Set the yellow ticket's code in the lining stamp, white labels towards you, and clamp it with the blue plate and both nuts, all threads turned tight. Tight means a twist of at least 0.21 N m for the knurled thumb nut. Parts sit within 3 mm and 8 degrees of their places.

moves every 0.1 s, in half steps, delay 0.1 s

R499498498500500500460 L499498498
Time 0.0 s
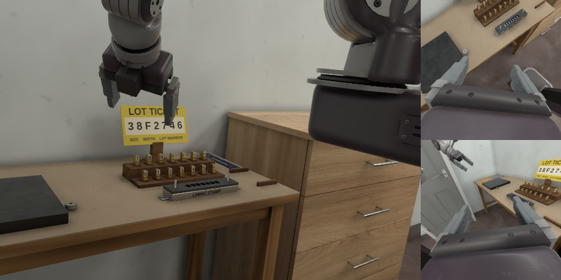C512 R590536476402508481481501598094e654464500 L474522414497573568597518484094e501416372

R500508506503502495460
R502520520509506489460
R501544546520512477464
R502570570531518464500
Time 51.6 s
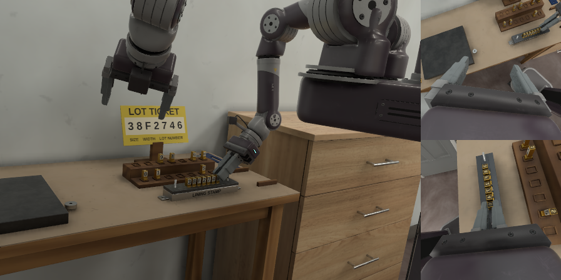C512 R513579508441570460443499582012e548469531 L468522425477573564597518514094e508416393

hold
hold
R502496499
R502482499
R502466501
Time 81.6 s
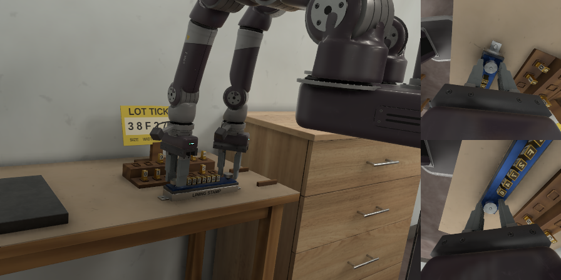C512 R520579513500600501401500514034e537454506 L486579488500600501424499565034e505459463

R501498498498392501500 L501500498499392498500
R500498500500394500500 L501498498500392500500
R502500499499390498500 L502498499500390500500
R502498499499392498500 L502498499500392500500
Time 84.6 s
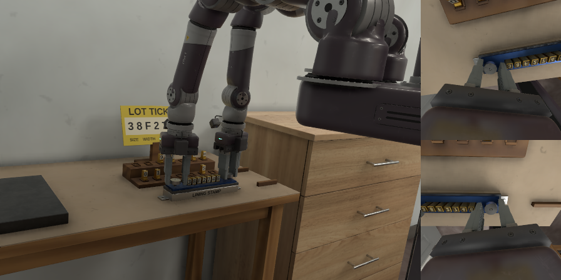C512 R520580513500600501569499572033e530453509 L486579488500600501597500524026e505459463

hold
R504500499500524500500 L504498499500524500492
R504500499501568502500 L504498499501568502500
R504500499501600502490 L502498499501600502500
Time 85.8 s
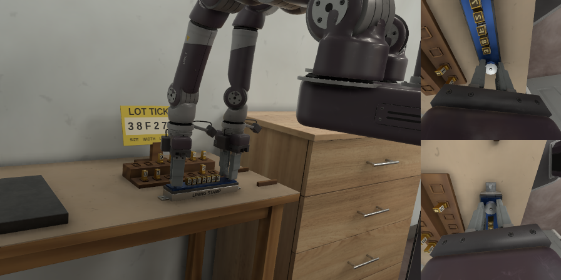C512 R520580512500600501563500422026e532453508 L486579487500600501512501401025e505460463

R500500500502612501500 L500498500501612502500
R500498500502610501500 L500498500501612502500
R500498500502608501500 L501498502501610502500
R500498500502610501500e515504495 L501498502501612502500e499502502
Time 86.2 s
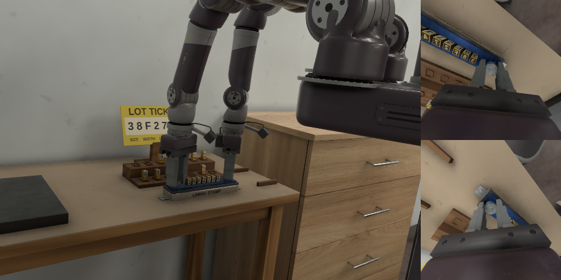C512 R520580512500600501485501401025e533453508 L486579487500600501435501424025e505460463

R500498500501610502500 L501498502501612502500
R500498500501610502500 L501498502501610502500
R500498500502612501500 L501498504501612502500
R500498500502610501500 L501498504501610502500
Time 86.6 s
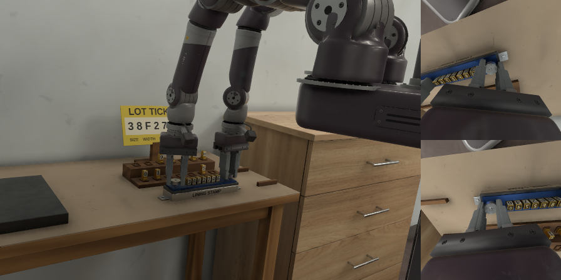C512 R520580512500600501417500445025e535454507 L486579487501600500400501498025e505460463

R500498500501610502500 L503498503501610502500
R501498502501610502500 L503498503501610502500
R501498502501610502500 L503498503502612501500
R501498502502610501500 L505498503502610501500
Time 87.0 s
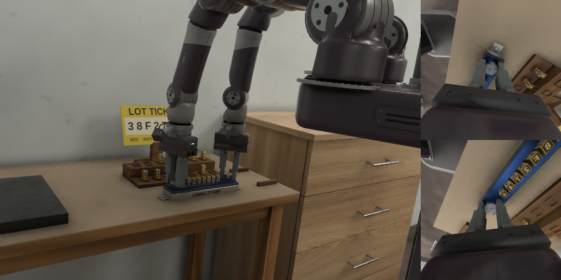C512 R520580512501600501403500524025e536454507 L486579487500600500431500572025e505460463

R501498502502612501500 L505498503502612501500
R501498502503610503500 L504498501500610500500
R501498502503612503500 L504498501500612500500
R502498501502584501510 L504498501500586500510
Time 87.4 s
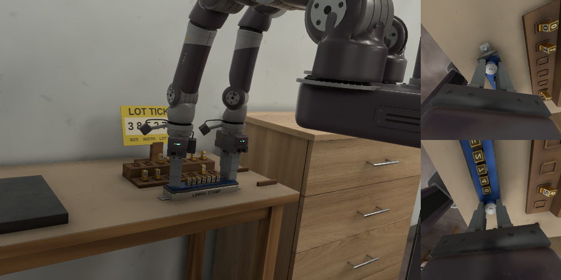C512 R520580512500600500453500589025e537454507 L486579487500600500508500600025e505460463

R502498501502540501509 L504498501500540500509
hold
hold
R499498498500476500500 L501498498500476500500
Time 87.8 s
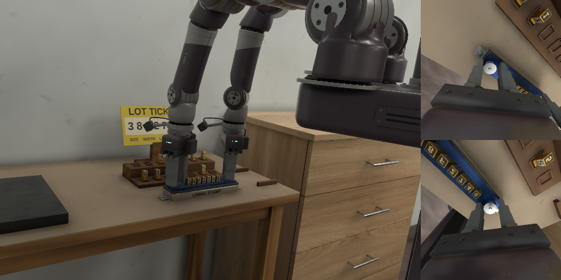C512 R521580513500600501491499600034e538455506 L486579488500600500545500589034e506460463

R499498498500432500500 L501498498502434499500
R501500498499402498500 L501498498502404499500
R504500499499392498500 L501498498500392500500
R502498499500392500500 L500498500500390500500
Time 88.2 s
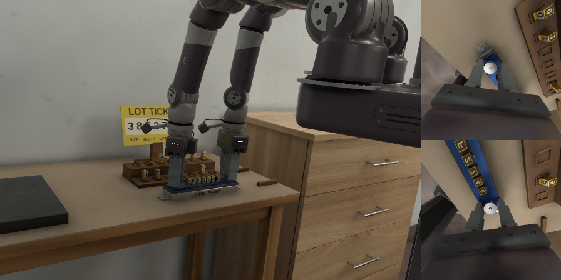C512 R520580513500600501450499587034e537455506 L486579488500600501504499600034e506460463

R502498499500394500500 L500498500500392500500
R501498498499392498500 L502498499499392498500
R501498498499392498500 L501498498501392498500
R500498500500394500500 L501498498500394500500
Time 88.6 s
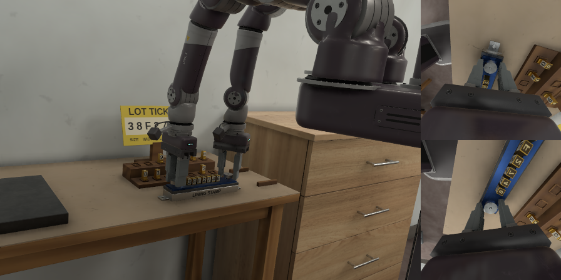C512 R520580513500600501402500522034e536454507 L486579488500600500429500571034e506460463

R502498499500392500500 L501498498500392500500
R502498499499392498500 L502498499500392500500
R501500498499392498500 L502498499500390500500
R501500498499390498500 L502500499500390500500
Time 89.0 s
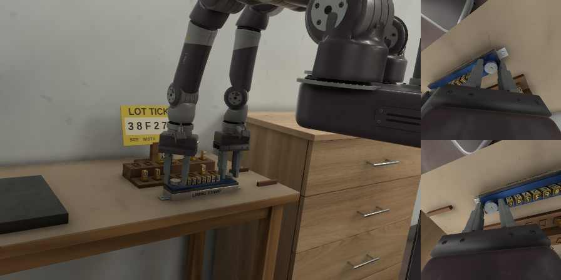C512 R520580513500600501416500445034e534454507 L486579488500600500400500498034e506460462

R501498498499390498500 L501500498502392499500
R502498499500394500500 L501498498502394499500
R502498499498394501500e504502501 L501498498499392498500e493498506
R502498499499392498500 L502498499499392498500
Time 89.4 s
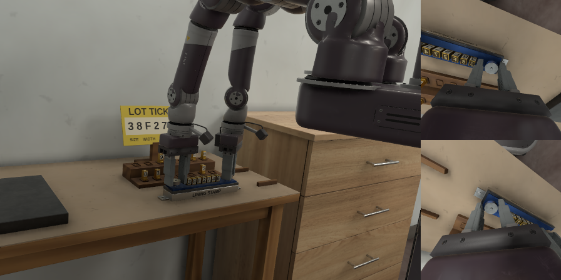C512 R520580513500600501483501401034e532453508 L486579488499600501433500426034e506460462

R501498498499392498500 L502498499500392500500
R501498498500392500500 L501498498502392499500
R501498498500394500500 L501498498502394499500
R502498499499394498500 L502498499500394500500
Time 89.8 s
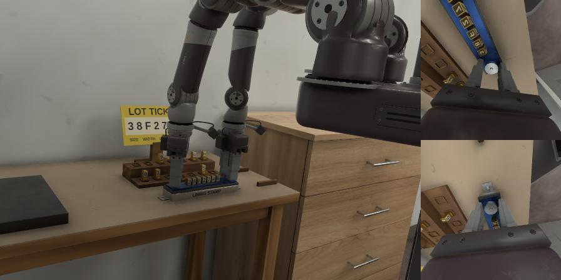C512 R520580513500600501561501420034e532453508 L486579488500600500509500400034e505459463

R502498499499392498500 L502498499500392500500
R502500499498394501500 L502498499500392500500
R501500498498392501500 L500498500500390500500
R501498498500392500500 L500498500500390500500
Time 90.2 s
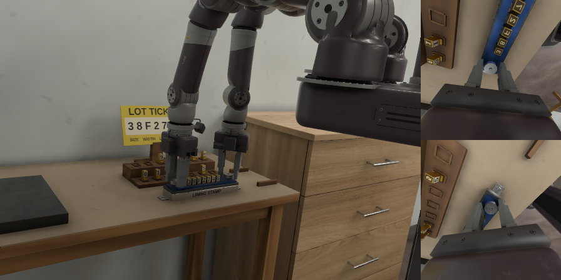C512 R520580513500600501599500489034e530453509 L486579487500600500578500437034e505459463

R502498499500394500500 L501498498502392499500
R502498499500408500500 L501498498502408499500
R503500497500438500500 L501500498500438500500
R503500497500466500500 L499500498500466500500
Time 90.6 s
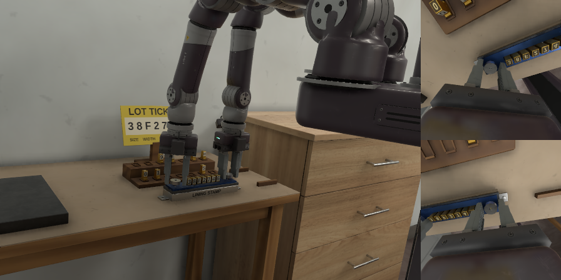C512 R520580513500600501579500562034e530453509 L486579487500600501600500510034e505459463

L500500500500486500500
R502500499500498500500
hold
hold
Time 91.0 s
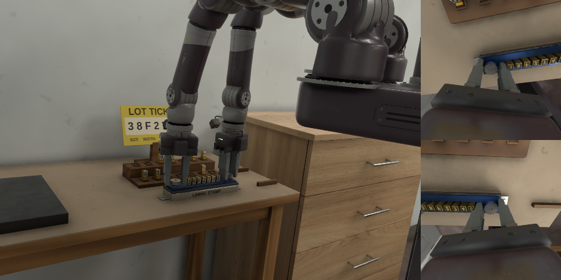C512 R520580513500600501568500573034e530453509 L486579488500600501597500525034e505460463

R503498497
hold
L501498498
hold
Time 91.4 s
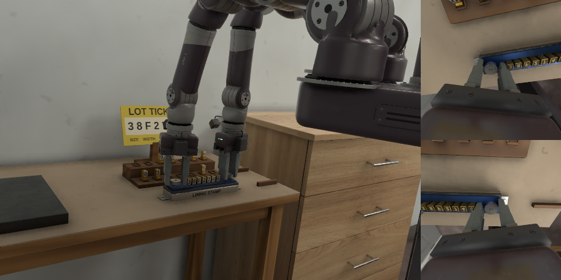C512 R520580512500600501568500573034e530453509 L486579488500600501597500525034e505460463

hold
R504498499500500500485 L502498499500500500485
hold
hold
hold
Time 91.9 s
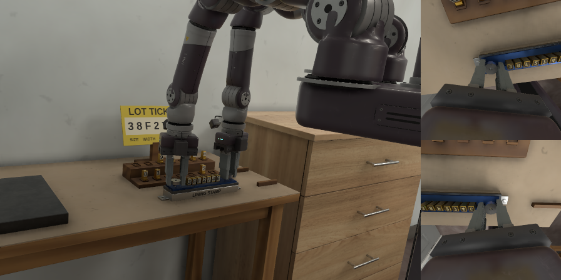C512 R520580513500600501568500573026e530453509 L486579488500600500597500525026e505460463

R503500497500524500491 L501498498501522502491
R503500497502564499500 L501498498501564502500
R503500497502592499500 L502498499500592500500
R503500497501602502500 L502498499500602500500
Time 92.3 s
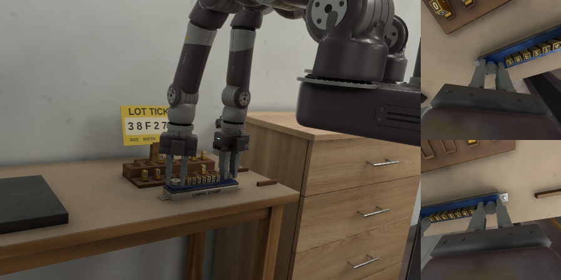C512 R520580513500600501588499548026e530453509 L486579487500600501600500494025e505460463

R501500498501604502500 L502498499500604500500
R501500498501602502500 L502498499500604500500
R501500498501602502500 L500498500501602502500
R501498498501604502500 L500498500501604502500
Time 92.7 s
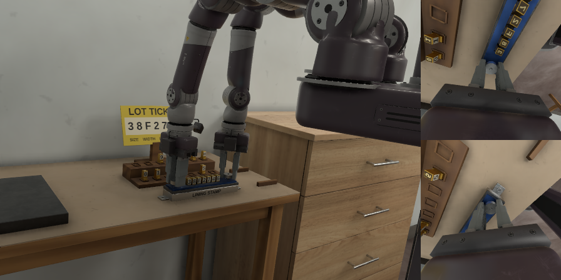C512 R520580512500600501596500473025e530453509 L486579487500600501567500426025e505460463

R501498498502602501500 L500498500501604502500
R501498498502602501500 L500498500501602502500
R501498498502602501500 L500498500501602502500
R502498499502602501500 L500498500501604502500
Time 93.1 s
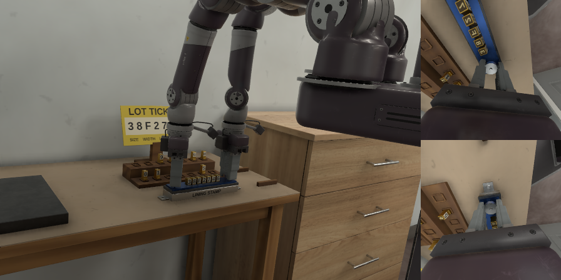C512 R520580512500600501549501413025e531453509 L486579487500600500496500400025e505460463

R500498500502602501500 L500498500501604502500
R500498500502602499500 L500498500501604502500
R500498500500600500500 L500498500501602502500
R500498500501602502500 L500498500501602502500
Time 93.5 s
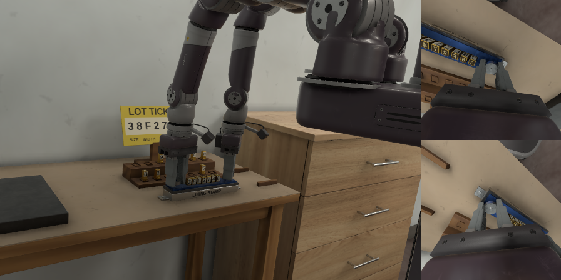C512 R520580512500600501474501403025e533454508 L486579487500600500426501432025e505460462

R500498500502602501500 L500498500501602502500
R500498500502604501500 L500498500501604502500
R500498500502604501500 L500498500501604502500
R500498500502600501500 L500498500501602502500
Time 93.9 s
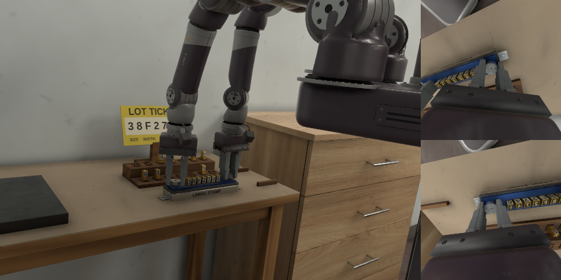C512 R520580512500600501414500450025e533454508 L486579487501600500400501503025e505460462

R502498499502602501500e515504495 L500498500501602502500e498500501
R502498499501602502500 L502498499501602502500
R502498499501604502500 L502496499501604502500
R502498499501602502500 L502496499501602502500
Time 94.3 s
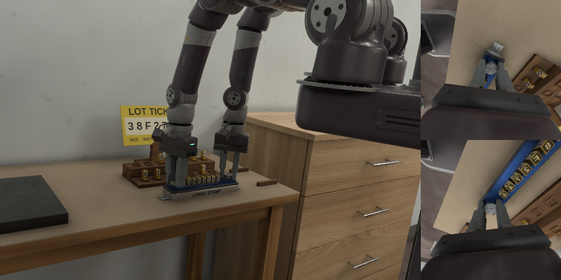C512 R520580512500600501403500524025e536454507 L486580487501600500431501572025e505460463

R502498499502602501500 L502496499502602501500
R502498499502602501500 L502496499502602501500
R502498499502604501500 L502496499502604501500
R502498499501602502500 L502496499501602502500
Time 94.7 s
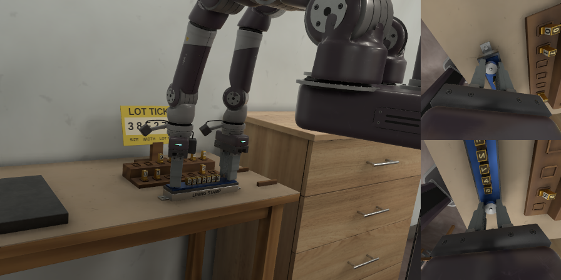C512 R520580512500600501447500585025e537455506 L486580487500600500501500600025e505460463

R502498499501580502510 L502496499501580502510
R502498499502538501509 L502496499500540500509
L502498499
R500498500500500500500
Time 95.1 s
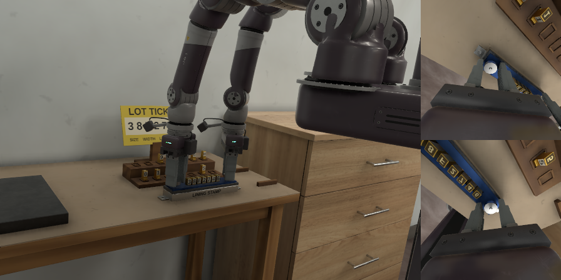C512 R521580512500600501491499600034e537455506 L486579488500600500546500589034e506460463

R500498500500476500500 L499500498502474499500
R502498499500432500500 L501498498502432499500
R501498498500402500500 L502498499500402500500
R501498498499394498500 L502498499500394500500
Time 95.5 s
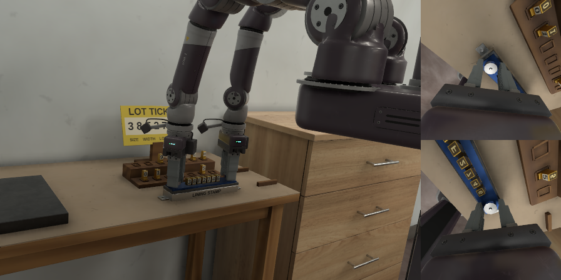C512 R520580512500600501459499591034e537455506 L486579487500600501514499599034e505460462

R500498500499392498500 L501498498500392500500
R502500499499390498500 L501498498500390500500
R501500498500392500500 L502500499500392500500
R501498498498392501500 L502498499499390498500
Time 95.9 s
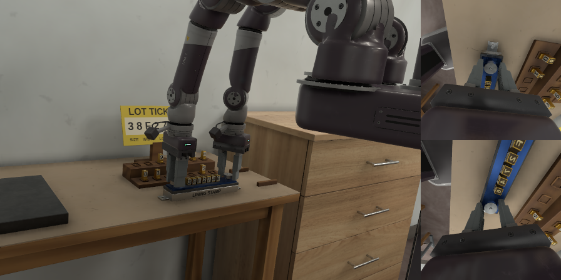C512 R520580512500600501406500533034e536454507 L486579487500600501438499578034e506460462

R504498499499392498500 L501498498499392498500
R502498499500392500500e497500503 L501498498500392500500
R501498498500392500500 L502498499500392500500
R502498499499392498500 L502498499500392500500
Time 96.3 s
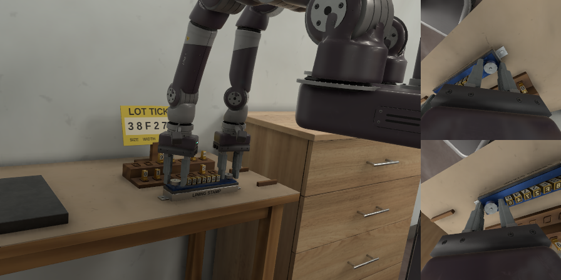C512 R520580512500600501411500454034e535454507 L486579487500600500400500508034e506460462

R502498499499392498500 L501500498500392500500
R502498499499394498500e495500504 L501498498502394499500
R501498498500394500500 L502498499502394499500
R499498498500394500500 L502498499500392500500
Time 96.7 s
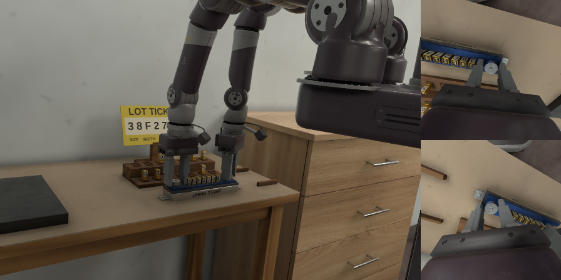C512 R520580513500600501472501404034e533454508 L486579487500600501425500433034e506460462

R499498498499392498500 L502498499500392500500
R502500499499394498500 L501498498502394499500
R502500499498392501500 L499498498502392499500
R502498499498394501500e497500505 L501498498499392498500e493500504
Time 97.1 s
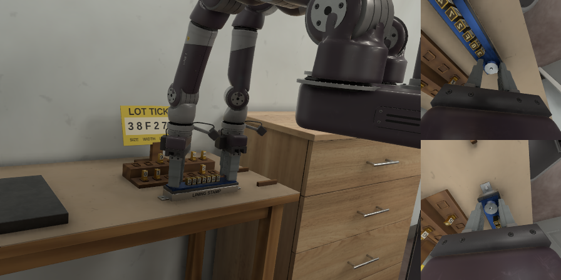C512 R520580512500600501551501414034e531453508 L486579487500600501497501400034e506460462

R501498498499392498500 L502498499499392498500
R499498498500392500500 L502500499500392500500
R504500499500394500500 L502500499500392500500
R502498499500392500500 L500496500502392501500
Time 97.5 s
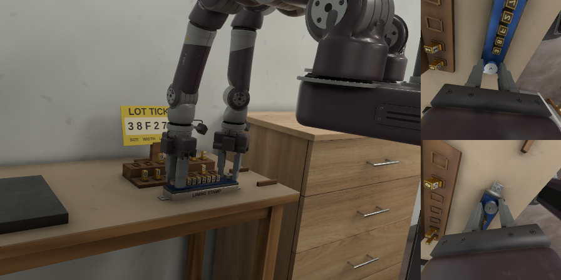C512 R520580512500600501598500478034e530453509 L486580487500600500571500429034e505460463

R502498499500392500500 L500496500502392501500
R501498498500394500500 L501498498500392500500
R501498498500410500500 L501500498499408498500
R504500499500438500500 L501500498500436500500
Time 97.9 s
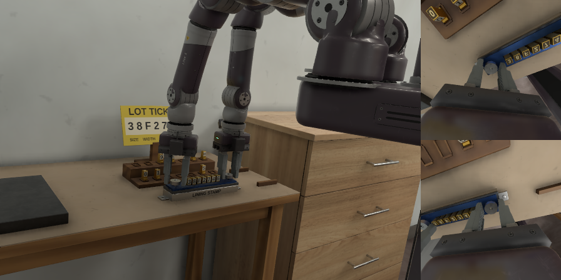C512 R520580512500600501583500556034e530453509 L486579487500600500600500502034e505460463

R504500499500468500500 L501500498500466500500
R504500499500488500500 L502498499500486500500
R503500497 L502498499
R501500498500500500500
